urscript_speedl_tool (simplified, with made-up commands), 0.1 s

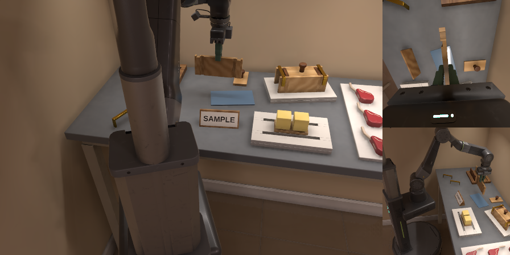R 78 531 1075, -2 100 1, 22 0 97, 11. Base. Camera 704, -3 63 78, 100 4 0

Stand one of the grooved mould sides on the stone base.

speedl(in_tool([-0.210, -0.123, 0.004, -0.03, 0.01, 0.00]), a=5)
rq_move(255)
set_base([0.000, 0.000, 0.00])
